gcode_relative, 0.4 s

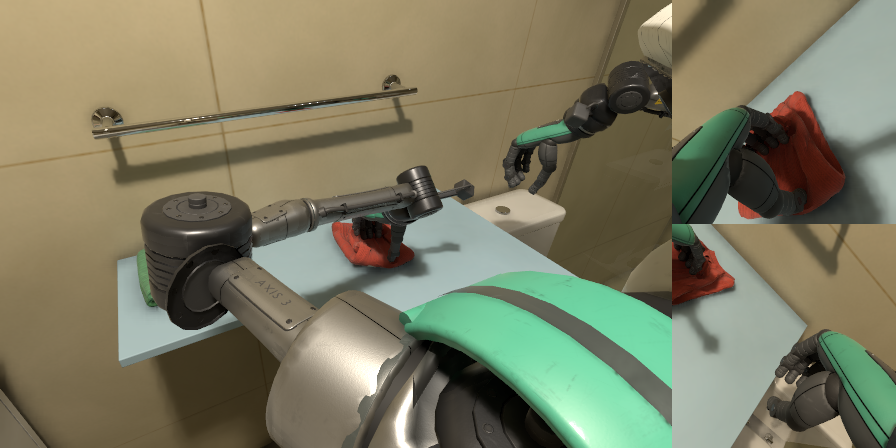R 436 -279 141, 0 -1 -100, 98 19 -1, 24, tips 15 27 124, 21 66 125, 4 66 126, -13 67 122, -28 69 110. L 522 -21 26, 12 -1 -99, -99 11 -12, 58, tips 15 -9 124, 21 -80 125, 4 -84 125, -12 -81 121, -28 -83 109. Base. Camera 7 336 467, 76 -37 -54, -44 -90 0

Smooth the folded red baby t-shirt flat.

T1 G91 G1 X0.0 Y0.0 Z0.0 A0.0 B0.0 C0.0 S24.1
T2 G91 G1 X4.2 Y-0.8 Z0.2 A0.0 B0.0 C0.0 S74.2
T2 M100 (thumb) 0.8 4.8 1.0
T2 M100 (index) 0.0 -7.0 0.1
T2 M100 (middle) 1.1 -3.9 -0.2
T2 M100 (ring) 0.0 -3.8 0.0
T2 M100 (little) 0.8 -3.5 0.0
